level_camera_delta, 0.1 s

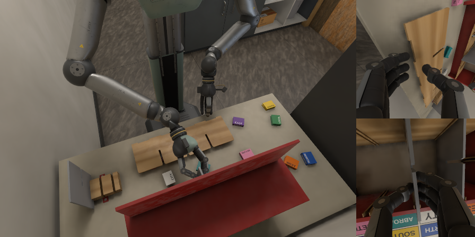R 58 655 179, 44 26 -86, 89 -4 45, 0, tips 0 -10 144, 23 8 146, 0 7 146, -23 8 146. L 130 800 538, -1 73 -68, 1 -68 -73, 23, tips 0 22 145, 23 -20 146, 0 -20 146, -23 -20 146. Base. Camera 858, -2 85 53, 100 2 0

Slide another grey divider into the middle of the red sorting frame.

R511501472500500500499t500519490i500490496m500488494r500489495 L500500500500500500501t500500500i500500500m500500500r500500500 B500500500
